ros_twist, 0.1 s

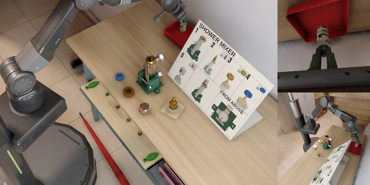R 781 -348 122, 52 -20 -83, 37 93 0, 11. Camera -406 -968 1368, 47 35 -81, 60 -80 0

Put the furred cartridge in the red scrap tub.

twist: {linear: {x: 0.004, y: -0.005, z: -0.116}, angular: {x: 0.00, y: 0.00, z: 0.00}}
gripper: {position: 0.000}
